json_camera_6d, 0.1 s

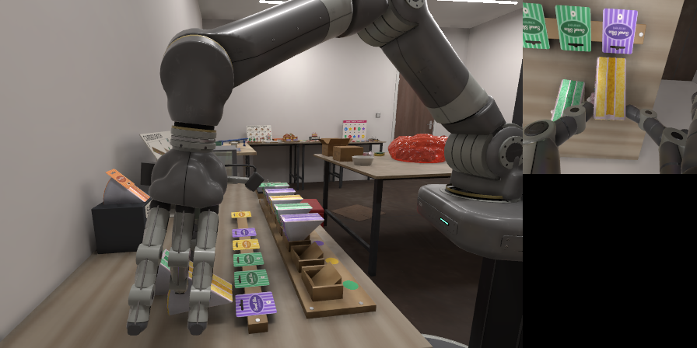R -114 137 384, -12 98 17, 13 19 -97, 42, tips 0 -34 175, 30 116 164, 0 31 178, -30 114 165. Base. Camera 1071, -1 -98 -19
{"arm": {"position": [-0.114, 0.137, 0.384], "rotation": [0.984, 0.090, 0.153, 0.135, 0.186, -0.973], "gripper": 0.042, "thumb": [0.000, -0.034, 0.175], "index": [0.030, 0.116, 0.164], "middle": [0.000, 0.031, 0.178], "ring": [-0.030, 0.114, 0.165]}, "base": [0.000, 0.000, 0.000]}

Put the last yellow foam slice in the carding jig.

{"arm": {"position": [-0.073, 0.117, 0.410], "rotation": [0.991, -0.065, 0.115, 0.125, 0.186, -0.975], "gripper": 0.026, "thumb": [0.000, -0.031, 0.175], "index": [0.030, 0.110, 0.168], "middle": [0.000, 0.027, 0.176], "ring": [-0.030, 0.107, 0.170]}, "base": [0.000, 0.000, 0.000]}
